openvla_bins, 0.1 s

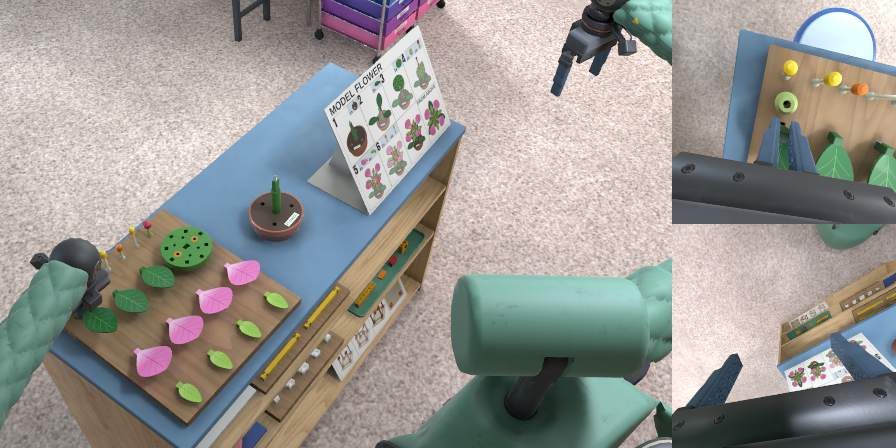R 489 -296 1398, -5 64 77, -80 43 -42, 110. L -520 176 1412, -24 51 82, 58 -60 54, 12. Camera 1293, 5 -64 -77

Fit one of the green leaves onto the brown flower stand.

128 128 128 128 128 128 255 130 116 116 128 127 124 0
